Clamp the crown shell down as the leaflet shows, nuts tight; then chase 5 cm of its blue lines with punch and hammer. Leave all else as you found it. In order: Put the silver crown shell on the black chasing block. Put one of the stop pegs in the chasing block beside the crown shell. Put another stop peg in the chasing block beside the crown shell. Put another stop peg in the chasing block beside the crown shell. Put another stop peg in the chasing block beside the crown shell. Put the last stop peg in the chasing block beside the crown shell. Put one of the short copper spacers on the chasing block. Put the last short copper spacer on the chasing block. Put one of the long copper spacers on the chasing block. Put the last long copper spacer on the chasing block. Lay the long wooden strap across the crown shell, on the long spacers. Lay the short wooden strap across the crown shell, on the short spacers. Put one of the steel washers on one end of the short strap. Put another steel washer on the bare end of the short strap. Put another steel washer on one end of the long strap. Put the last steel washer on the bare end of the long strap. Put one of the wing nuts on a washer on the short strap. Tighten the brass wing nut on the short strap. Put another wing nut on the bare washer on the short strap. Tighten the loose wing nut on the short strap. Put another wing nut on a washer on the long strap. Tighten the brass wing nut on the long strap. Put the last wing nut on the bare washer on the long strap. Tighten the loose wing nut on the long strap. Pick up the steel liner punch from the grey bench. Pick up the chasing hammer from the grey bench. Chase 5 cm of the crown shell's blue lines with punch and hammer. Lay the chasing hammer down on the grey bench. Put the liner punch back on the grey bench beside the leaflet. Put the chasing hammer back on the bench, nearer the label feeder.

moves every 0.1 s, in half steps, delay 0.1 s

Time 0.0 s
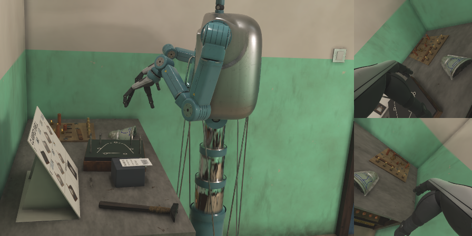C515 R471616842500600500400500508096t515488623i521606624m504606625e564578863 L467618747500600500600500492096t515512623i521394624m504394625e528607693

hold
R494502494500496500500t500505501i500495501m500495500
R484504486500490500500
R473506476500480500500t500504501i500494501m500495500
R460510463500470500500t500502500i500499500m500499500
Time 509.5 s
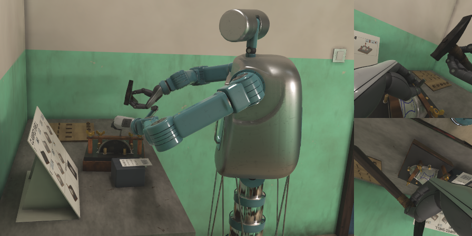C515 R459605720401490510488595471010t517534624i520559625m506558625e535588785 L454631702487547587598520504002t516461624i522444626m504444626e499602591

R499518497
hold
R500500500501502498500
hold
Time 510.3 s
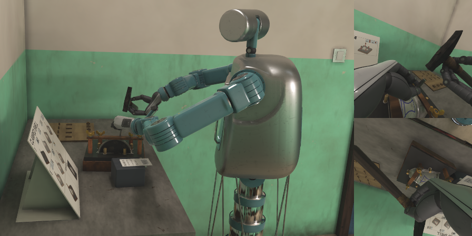C515 R459610720401491511488595472010t517534624i520559625m506558625e535591784 L454631702487547587598520504002t516461624i522444626m504444626e499602591

L501504498
L499504497
L499504497
L499506497
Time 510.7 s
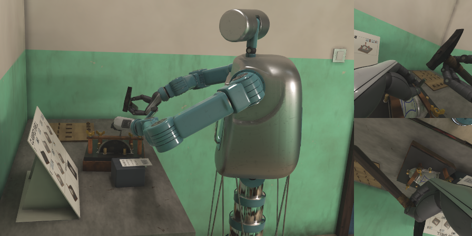C515 R459610720401491511488595472010t517534624i520559625m506558625e535591784 L454632702487547587598520504002t516461624i522444626m504444626e499603591

L500500500
hold
hold
hold
hold
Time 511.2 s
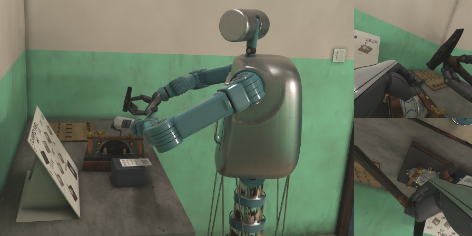C515 R459610720401491511488595472010t517534624i520559625m506558625e535591784 L454632702487547587598520504002t516461624i522444626m504444626e499603591

hold
R500496500
R504486501 L499500497
R507474505
R509464505499498502500
R511460506 L500500500
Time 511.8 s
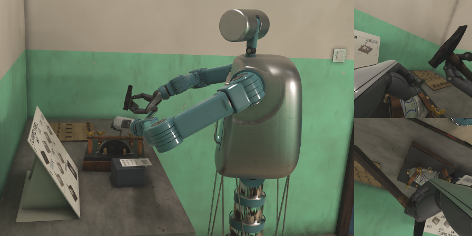C515 R459609720401491511488595472010t517534624i520559625m506558625e535590784 L453632701487547587598520504002t516461624i522444626m504444626e499603591

R508462507499500502500
R506468506
R504480501499500502500
R498512499
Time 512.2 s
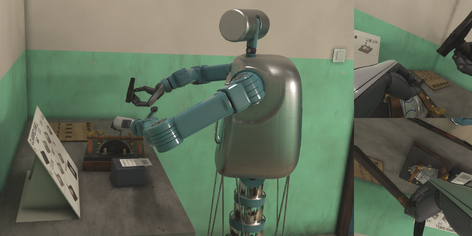C515 R461600722401490511487595471010t517534624i520559625m506558625e536586786 L453632701487547587598520504002t516461624i522444626m504444626e499603591

R475630491
R459724484
R490578492
R533352507m500489494
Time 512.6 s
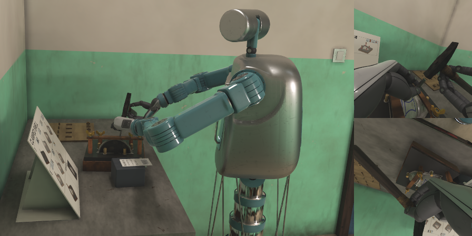C515 R458617721401490511487595471010t517534624i520559625m506558625e538598782 L454632701487547587598520504002t516461624i522444626m504444626e499603591

R537304511t489532484m500495498e486396533 L504494501
R522410503t487532483 L503492503
R497482501501500498500t487532484 L494494500507502498500
R488494498501500496500t488532483m500491495 L487496493513502494500
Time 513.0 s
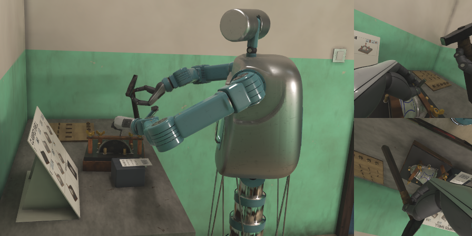C515 R462599722401489510487595471008t523536623i519561625m506555624e536586786 L454631702487547587598520504002t516461624i522444626m504444626e499603591

R489490494502498494500t493533483m500486493 L491502490510502495500e514522490
R490490492502498494500 L496506492e515522495
R489492496500498494500 Le509514499
R489492496500498494500t523526490i500485492
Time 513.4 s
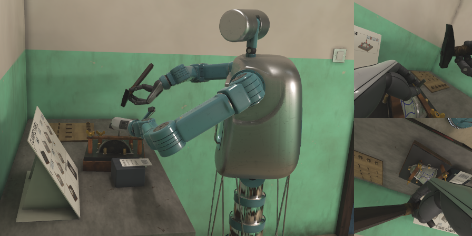C515 R460598721401493509491596472001t495541618i520549622m509563627e534584785 L452631700489542590598517504002t516461624i522444626m504444626e501606590

R492496497t525519494i500494497
R497496497t525516495i500497498m496482492
Rt525516496i500498499
Rt525515497
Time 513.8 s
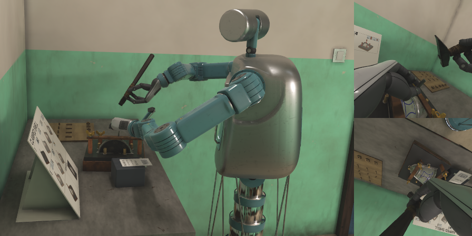C515 R458598720400496508494596472000t492545616i520544619m510564627e533582784 L452631700489542590598517504002t516461624i522444626m504444626e502607590

Rt525514497i500498499
R498498499498502499500
R496496499491504501500
R493494495483504500500
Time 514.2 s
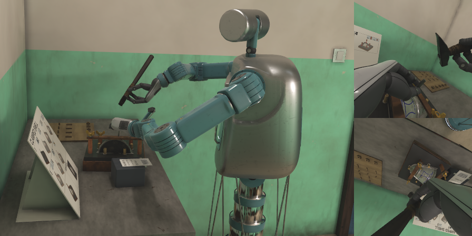C515 R458598720400496509494596472000t493544617i520545620m510564627e533582784 L452631700489542590598517504002t516461624i522444626m504444626e502607590

R492492493472508501500
R491488490466510501500
R489488490464510500500
R487486489463510502500
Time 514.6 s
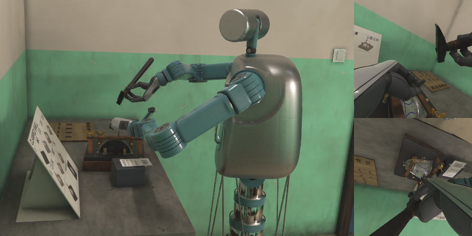C515 R456596719401498515492589456000t493544617i520546620m510564628e533584784 L452631700489542590598517504002t516461624i522444626m504444626e502607590

R486486491463510502500
R486486491463510502500
R488488492463510502500
R490488492463510502500
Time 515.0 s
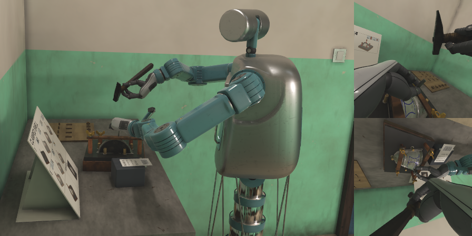C515 R453594717403503522487574434000t493544617i520546620m510564628e532588782 L452631700489542590598517504002t516461624i522444626m504444626e502607590

R489490494462510499500
R488492498462512499500
R487494500464512500500
R489496502464512500500
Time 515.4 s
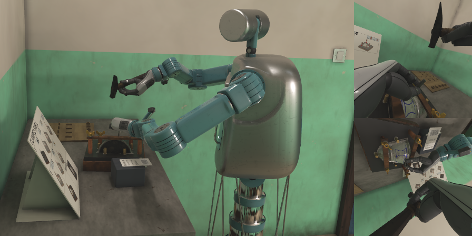C515 R451592716405510529481554418000t493544617i520546620m510564628e533592781 L452631700489542590598517504002t516461624i522444626m504444626e502607590

R490496505464512500500
R491498507464514500500
R490500509464514500500
R490502511464514500500
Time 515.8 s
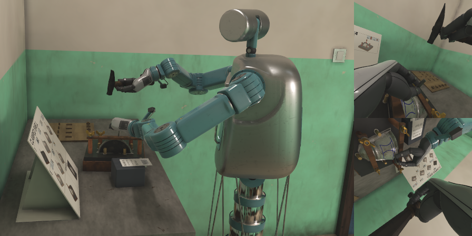C515 R448592718408519534473531409000t493544617i520546620m510564628e534597779 L452631700489542590598517504002t516461624i522444626m504444626e502607590

R491504514465514498500
R490504516465514498500
R492506518465514498500
R491508520465514498500
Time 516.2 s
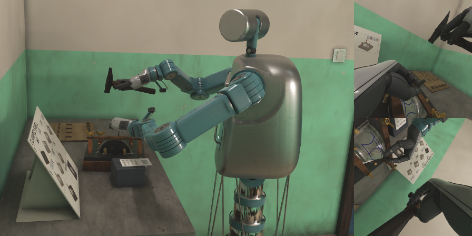C515 R446593721412530537463507407000t493544617i520546620m510564627e536603778 L452631700489542590598517504002t516461624i522444626m504444626e502607590

R491510525467516497500
R493512525467516497500
R495514528465516496500
R495518528465516496500
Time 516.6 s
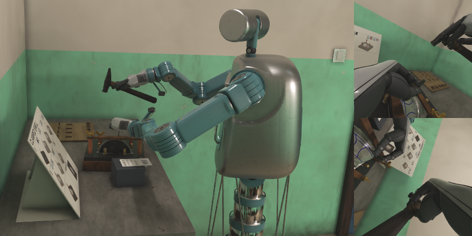C515 R444596726417542538453485413000t494543617i520546620m510563627e539608776 L452631700489542590598517504002t516461624i522444626m504444626e502607590

R496520530467516497500
R500522532467518497500
R501526532467518497500
R503530533467518497500
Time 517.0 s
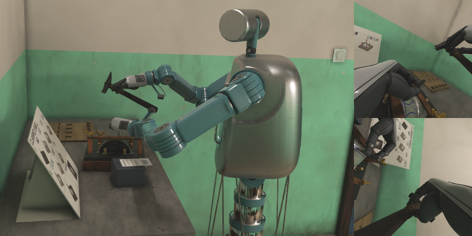C515 R444600731422552536444468424000t494541618i520546621m509563627e543614775 L452631700489542590598517504002t516461624i522444626m504444626e502607590

R505532534467520497500
R508532537467520497500
R510536537469520498500
R512540538469522498500
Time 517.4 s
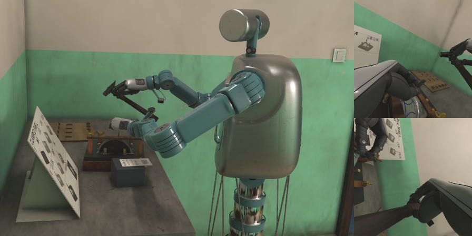C515 R445607738429563532433453443001t495539619i520548621m509562627e549621773 L452631700489542590598517504002t516461624i522444626m504444626e502607590

R512544538470522496500
R514544539470522496500
R517546542470522496500
R521550543470522496500t523523492
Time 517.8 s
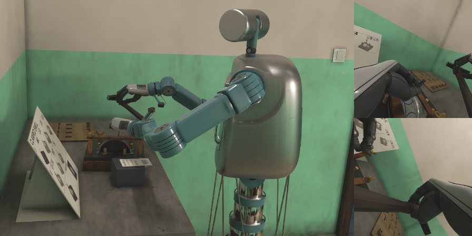C515 R448618748436573526423444469006t500536621i521552623m509560627e557627769 L452631700489542590598517504002t516461624i522444626m504444626e502607590

R521552543472524496500i499488495
R521554543472524496500i499487494m498487493
R523556544470524494500m498490495
R522556546470524494500t505526490m500497499
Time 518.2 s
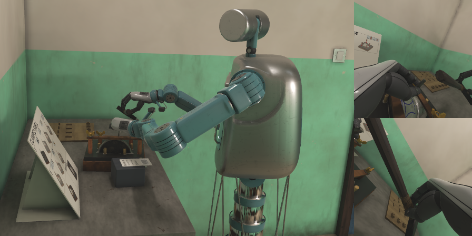C515 R452629757442580518419442496010t517531624i520558625m507555624e565633765 L452631700489542590598517504002t516461624i522444626m504444626e502607590

R522554546472524495500t497524491m500501501
R523556544472522495500
R525556545470522496500
R522564541472522496500
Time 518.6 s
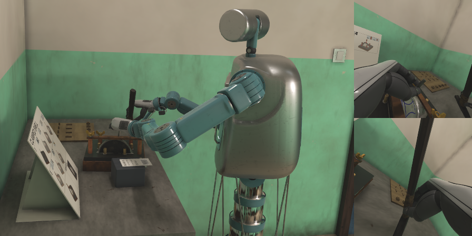C515 R457642766449585510418448522009t518532624i520559625m507554624e571636760 L452631700489542590598517504002t516461624i522444626m504444626e502607590

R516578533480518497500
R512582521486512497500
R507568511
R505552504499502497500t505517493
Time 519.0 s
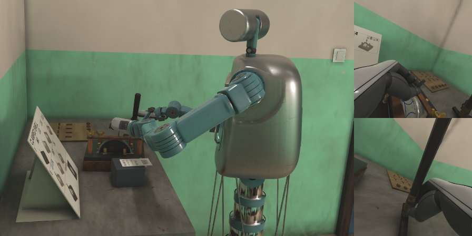C515 R460655773451587502420454539008t514535623i521561626m507556625e575639756 L452631700489542590598517504002t516461624i522444626m504444626e502607590

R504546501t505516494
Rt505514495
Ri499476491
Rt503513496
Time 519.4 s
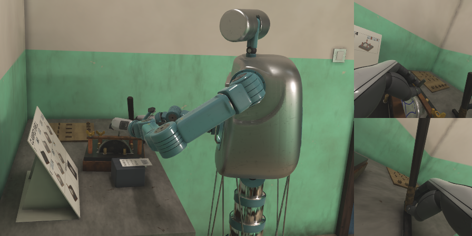C515 R461661773450587501421454541006t517541621i521565627m507558626e575639754 L452631700489542590598517504002t516461624i522444626m504444626e502607590

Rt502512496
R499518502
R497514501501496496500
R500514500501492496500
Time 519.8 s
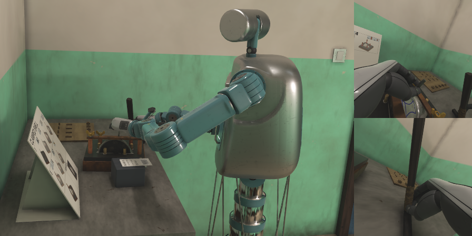C515 R461661773450587501421454542006t518541621i523565627m507558626e575639754 L452631700489542590598517504002t516461624i522444626m504444626e502607590

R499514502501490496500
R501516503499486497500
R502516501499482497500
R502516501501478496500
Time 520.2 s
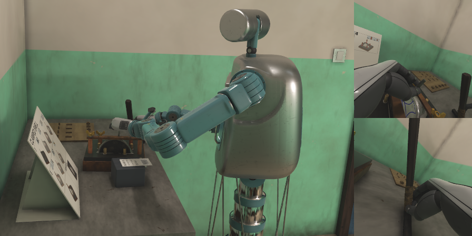C515 R460661773451587498418455536006t518540621i523564627m507558626e576638760 L452631700489542590598517504002t516461624i522444626m504444626e502607590

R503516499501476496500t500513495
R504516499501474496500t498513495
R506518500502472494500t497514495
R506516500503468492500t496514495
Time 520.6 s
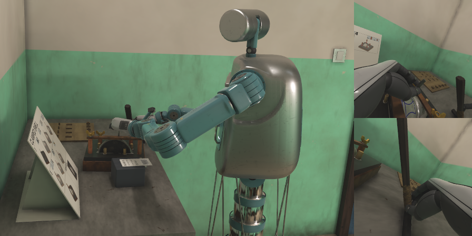C515 R460662772452587490413455521006t519540622i523564627m507558626e577631772 L452631700489542590598517504002t516461624i522444626m504444626e502607590

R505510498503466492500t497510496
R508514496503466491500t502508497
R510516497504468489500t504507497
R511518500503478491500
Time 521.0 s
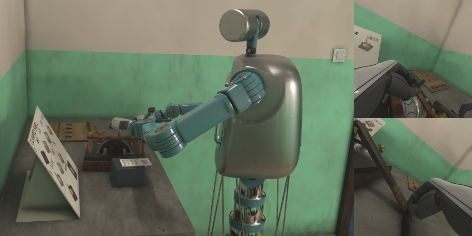C515 R461663772458589482409458500000t515546620i521554624m507555624e573617787 L452631700489542590598517504002t516461624i522444626m504444626e502607590

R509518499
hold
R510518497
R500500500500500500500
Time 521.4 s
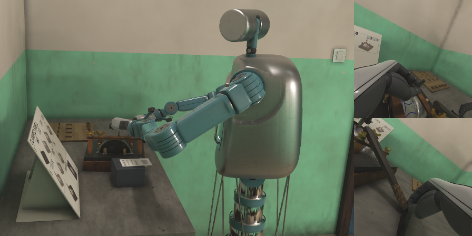C515 R461663772462590479409459492000t517546620i522555624m507555624e570610792 L452631700489542590598517504002t516461624i522444626m504444626e502607590

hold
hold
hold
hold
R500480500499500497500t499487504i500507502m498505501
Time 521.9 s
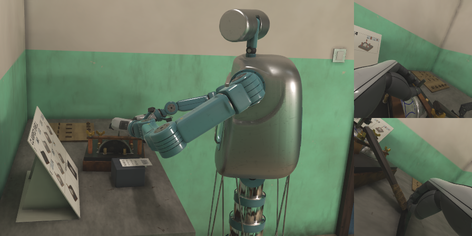C515 R461663772461590479409459492000t517545620i522553624m507555624e570611792 L452631700489542590598517504002t516461624i522444626m504444626e502607590

R499462497498500495500t498481504i501514502m497511501
R494466494490502486500t499477503i500520502m498517501
R493482489483502477500t499483501i500516501m499515500
R490492486478502471500i499509500
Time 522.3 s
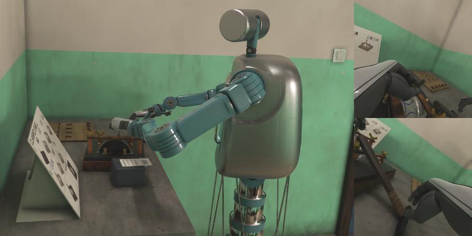C515 R461657771468591475406466495029t515525624i522569626m505569626e569609793 L452631700489542590598517504002t516461624i522444626m504444626e502607590

R491498484477504469500t500496500i499503500
R490502486477504469500
R492502487478504471500
R493500489484502480500
